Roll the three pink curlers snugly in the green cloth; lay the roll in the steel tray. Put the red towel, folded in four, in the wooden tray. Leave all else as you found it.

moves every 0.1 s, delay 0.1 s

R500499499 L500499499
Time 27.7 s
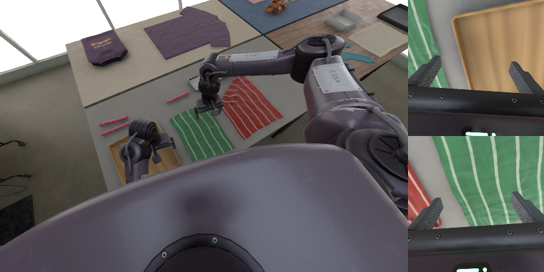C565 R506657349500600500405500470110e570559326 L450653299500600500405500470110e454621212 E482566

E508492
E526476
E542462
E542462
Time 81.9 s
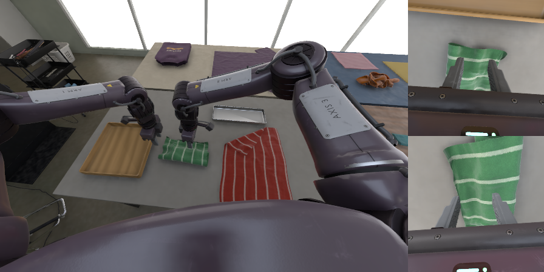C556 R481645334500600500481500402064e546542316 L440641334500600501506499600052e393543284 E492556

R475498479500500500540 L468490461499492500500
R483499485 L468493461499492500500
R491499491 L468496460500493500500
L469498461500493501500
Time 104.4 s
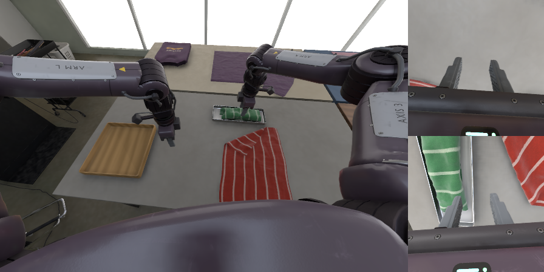C556 R550631372500600509497509400045e589539307 L469623327499600500490500599044e409527291 E492556

R482477454496495500500e511482490
R482484452496495500500e508482491
R482489450496495499500e507490493
R482494449496495500500e505491494
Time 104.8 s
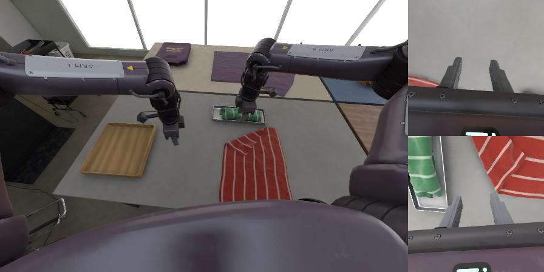C556 R543623352501600505505505400045e595533302 L470623327500600500490500599044e411528292 E492556

R483498451496496500500e502489495
R486500459497497500500e501493497
R490500470498497500500e501498499
R494499484
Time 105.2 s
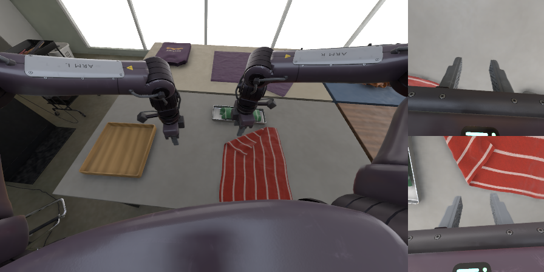C556 R536623335500600501510501401045e597529300 L470623327500600500490500599044e410527292 E492556

hold
R499500499499500500500
hold
hold
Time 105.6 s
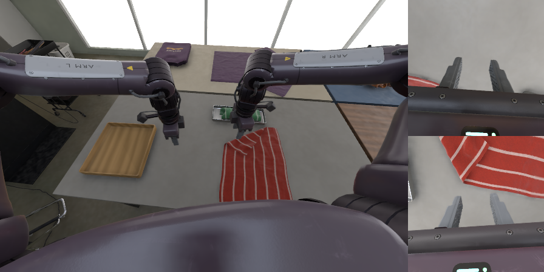C556 R536623334500600500510500401045e597529300 L470623327500600500490500599044e410528292 E492556

hold
L498499498
hold
L498500499
hold
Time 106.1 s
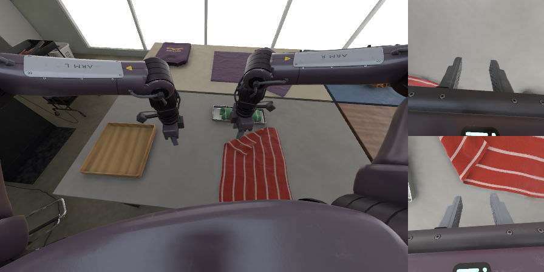C556 R536623334500600500510500401045e597529300 L470623327500600500490500599044e410528292 E492556

hold
hold
B500497496
B498487485
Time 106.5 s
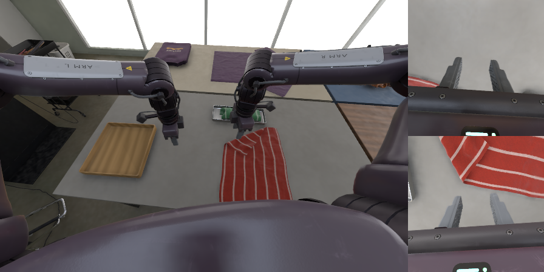C556 R536623334500600500510500401045e597529300 L470623327500600500490500599044e411528292 E492556

B496473469
B494460455
B492453447
B491451444
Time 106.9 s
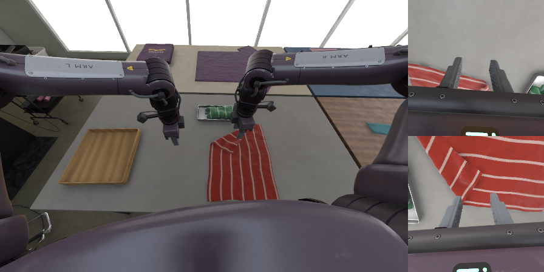C556 R537623334500600500510500401045e599529299 L471623327500600500490500599044e412528292 E492556

B492454447
B494462456
L493500498500500499500 B496473469
B498487485
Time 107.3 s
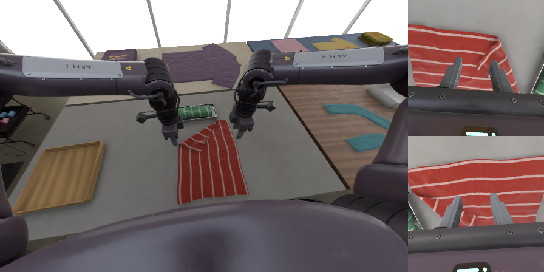C556 R534623334499600500510500401045e594529300 L468623327499600500490500599044e407528292 E492556

hold
hold
L499499499
hold
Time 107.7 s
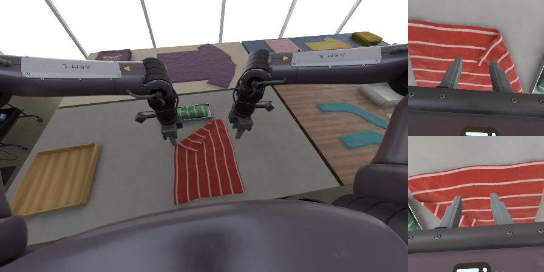C556 R536623334501600500511500401045e597529300 L470623327500600500490500599044e411528292 E492556

hold
hold
hold
hold
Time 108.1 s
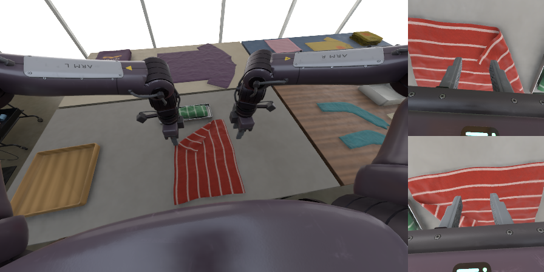C556 R536623334500600500510500401045e596529300 L470623327500600500490500599044e410528292 E492556

hold
R498514500 L498514499
R498529501 L497529500
R498538502 L496539502
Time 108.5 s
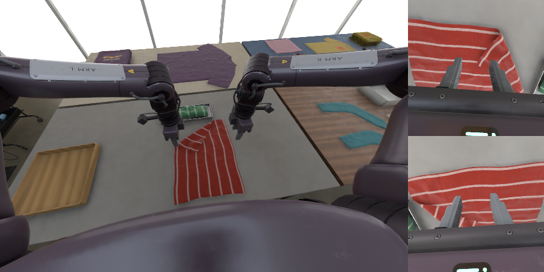C556 R535629335500600500510500401045e595532302 L469629328500600500490500599044e410531294 E492556

R497541503500499500500 L496541502500499500500
R497542502e487519512 L496543501e505523507
R497542502e487518511 L496542500e505521506
R498541501e487521510 L496542500e506524506
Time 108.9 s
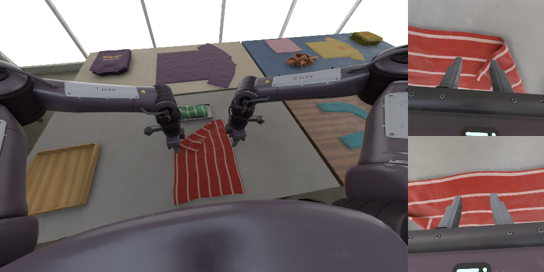C556 R534648336500600499511499401045e591540306 L468648328500600500489500599044e413541296 E492556

R498540500e491525508 L497540500e506526505
R499532500e495527504 L499532500e507521505
R499522500 L500522499e506515504
R500514499 L499515498e505509503
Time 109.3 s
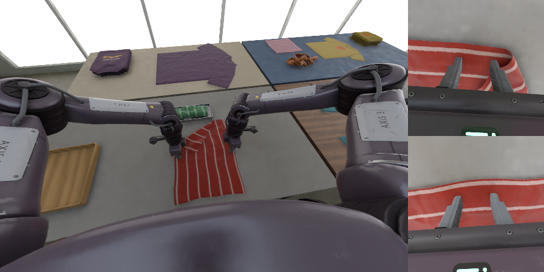C556 R534662337500600500511500401045e588550308 L467662329500600500489500599044e415550298 E492556

R500510498 L499510498
R499506498 L500506499
R499502500501500500460 L500503499500499500460
R499502501500500500490 L500503500500499499490
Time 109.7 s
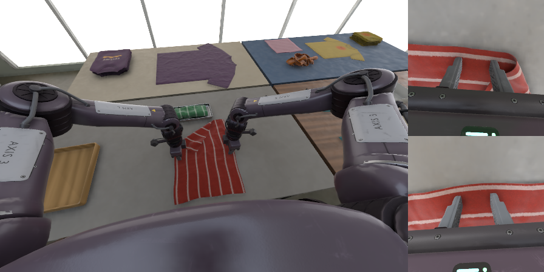C556 R534665337500600500511500401045e587552309 L467665329500600500488500599044e416551299 E492556

R499501501500500500490 L500503500500500499490
R499501502500500500490 L499503501500500500490
R500501502500500500490 L499503501500500500490
R500501501500500500490 L499503501500500500490
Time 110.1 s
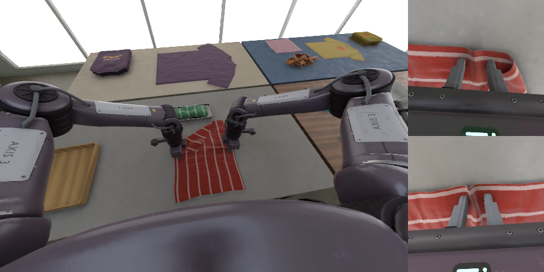C556 R534665338500600500512500401035e587552310 L467665330500600500488500599034e416551299 E492556

R500501500500500500490 L499503502500500500490
R500501501500500500490
R500501501500500500491 L499503500500500500490
R500501501500500500492 L499503500500500500490
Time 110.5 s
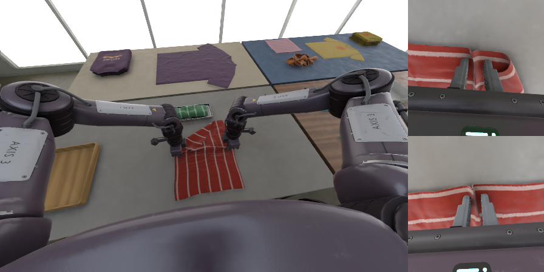C556 R534665339500600500512500401024e586552310 L467665331500600500488500599014e416551299 E492556

R500501500500500500490 L499503499500500500493
R500501499500500500494 L499503499500500500493
hold
L499503499500500500495
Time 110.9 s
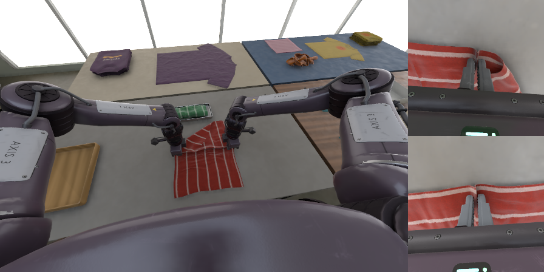C556 R534665339500600500512500401013e586552310 L467665331500600500488500599005e417551299 E492556

R500501499500500500493
hold
R500501499500500500495
hold
hold
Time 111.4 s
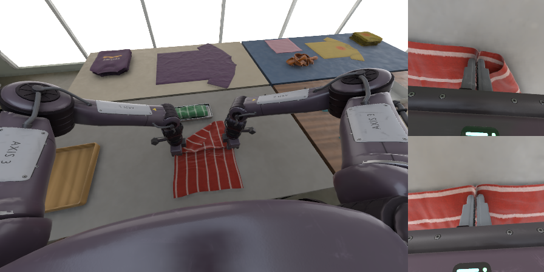C556 R534665339500600500512500401003e586552310 L467665331500600500488500599002e417551299 E492556

hold
R500501500
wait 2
R500498500 L499499499
R500494501 L498495500
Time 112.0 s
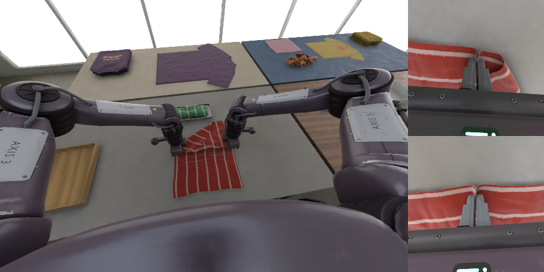C556 R534665339500600500512500401002e586552310 L467665331500600500488500599002e417551299 E492556

R499485504 L498486504
R498476509 L499476508
R497465515 L498465515
R496456520e493477502 L497457521
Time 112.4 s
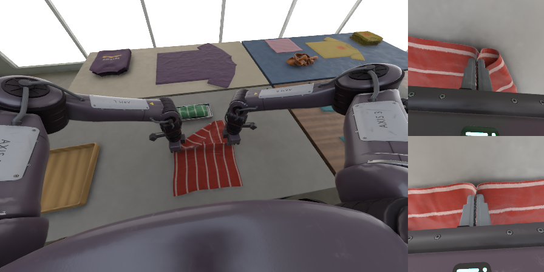C556 R533655343500600500512500401002e587547309 L467655335500600500488500599002e415546298 E492556

R496453522 L497453524
R496453523 L497453523e509475500
R496453522 L497453523e510474499
R496452522 L498452523
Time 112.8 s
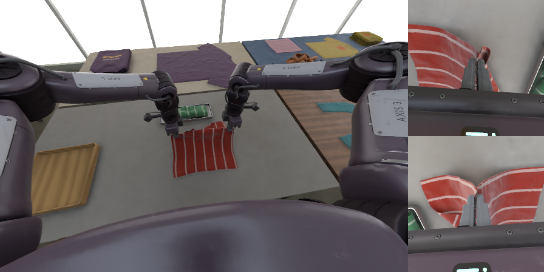C556 R532635353500600500512500401002e584537309 L466635345500600500488500599002e418535297 E492556

R496452522 L498453523
R495453522e478473501 L497453522
R495453522e474470500 L496453522
R496457517e476472498 L497458517e522477498
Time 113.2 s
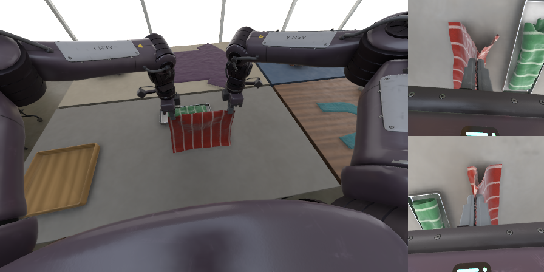C556 R530614364500600500512500401002e577526309 L465614356500600500488500599002e423525296 E492556

R500485495e495486496 L500485496e506486496
R504514472e516503495 L504513472e485501496
R506528459e526511495 L506527458e475510496
R506528454e526512494 L505528455e476510496
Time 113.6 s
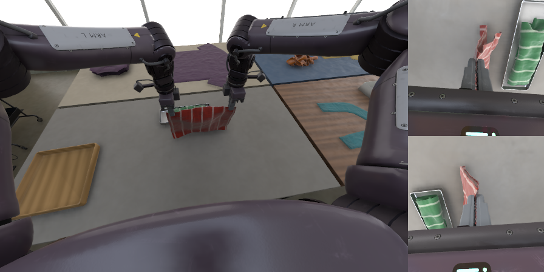C556 R531616355501600500512500401002e582523306 L466615348499600500488499599002e419523293 E492556

R505527453e523512494 L505528454e480511496
R505527454e521517495 L505527454e483514497
R505529456 L505529455e485520500
R505531458 L505531457e488521501
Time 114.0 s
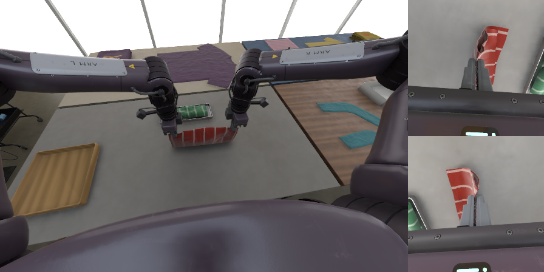C556 R533628336500600501512500401002e593530303 L468628329500600500488499599002e410529292 E492556

R505532459 L505533459e492519502
R505533459 L505533459e495519503
R505533459 L505533459e498520504
R505533459e511529498 L505533459e501521505
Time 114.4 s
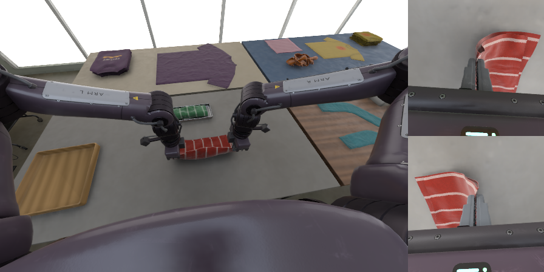C556 R535643318500600500512500401002e597537302 L470643311500600500488500599002e408537294 E492556

R505532459 L505533458e502523505
R506532459 L505532459e504524505
R505530461e505525499 L504530460e507522505
R504527463e507530495 L504527463e508523506
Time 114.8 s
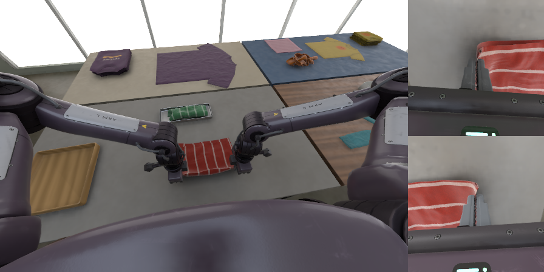C556 R537657301500600500512500401002e600549301 L472657293500600500488500599002e411547296 E492556

R503521471e507526494 L503521471e507519504
R502514480500500500518 L502514479500500499518e505512501
R501506488 L501507488e501506500
R500501492 L500502493
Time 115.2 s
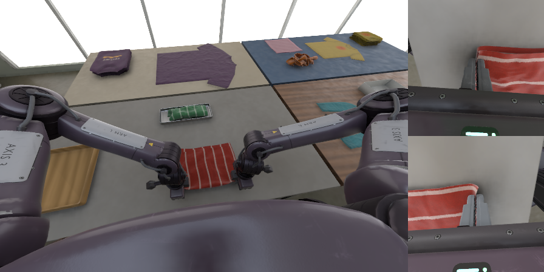C556 R538664292500600500512500401002e602557299 L473664284500600500488500599002e413553297 E492556

hold
hold
R500500499
hold
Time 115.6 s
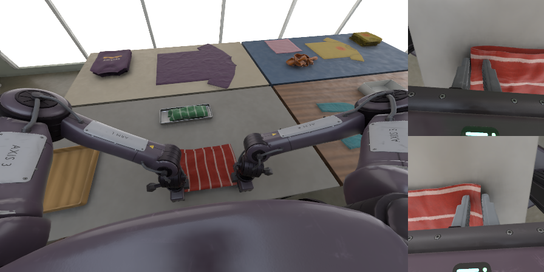C556 R538664291500600500512500401020e602558299 L473664283500600500488500599020e413554297 E492556

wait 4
L500500500
hold
hold
hold
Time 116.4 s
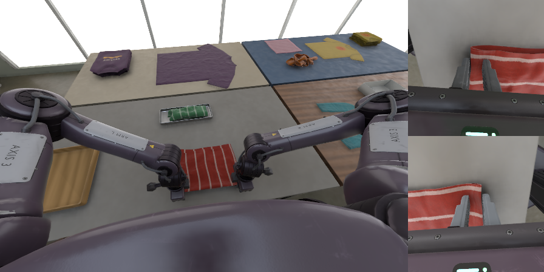C556 R538664291500600500512500401020e602558299 L473665284500600500488500599020e413554297 E492556

L501498488
L502494479
L502486482
R500499497 L501479491500502501532
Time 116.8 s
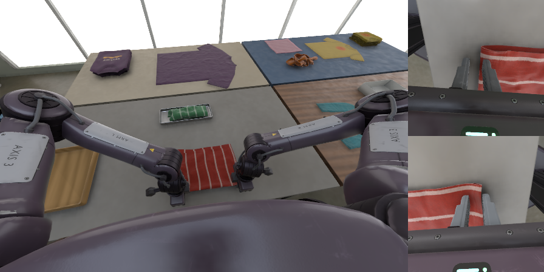C556 R538664291500600500512500401020e602558299 L474662278501600500488500599020e414554298 E492556

R501497489 L502474502500509501500
R502494481e508506494 L505473512500517500500
R502487483e510506491 L510474525500525500500e504472500
R501479490500499500532 L515475537500531500500e510471501
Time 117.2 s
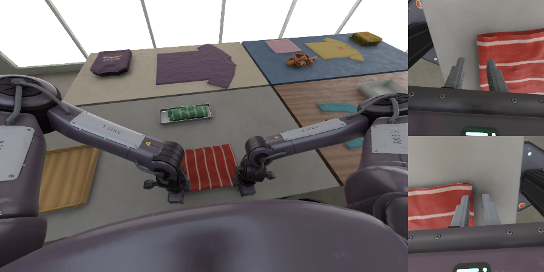C556 R539661285500600500512500401020e605559297 L477650283500600500512500599049e415544298 E492556

R499477496500492500500 L518478544500533500500e513475501
R495479500500483500500 L518482546500534500500e516481502
R489478501500474500500 L518486547500534500500e519484503
R482476501500468500500 L519489548500534500500e523487504
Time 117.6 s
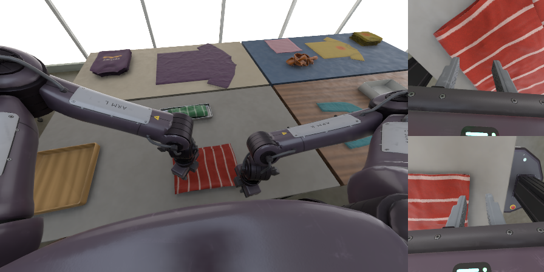C556 R537651285500600500535500406044e603554298 L485642304500600500559500581052e422534299 E492556

R477478502500467499500 L518492548500534500500e527490504
R474481502500467499500 L518494548500534499500e530492504
R472484503500466500500 L518497548501534499500
R470487503500466500500e464480519 L519499546501533500500
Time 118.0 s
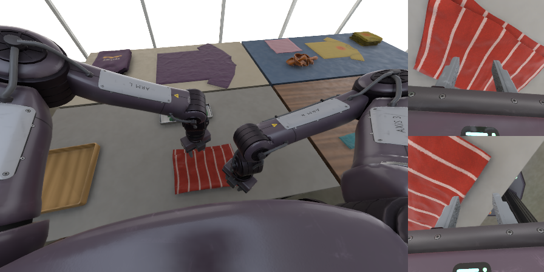C556 R526643286500600500577500436052e591549307 L494640325500600500591500541052e435531300 E492556

R469490503500467500500e462479517 L515499538501527500500
R469492504500467500500e466485513 L510499527501519499500
R467495503500467500500 L504499513501510499500
R468496503500468500500 L501498503501503500500
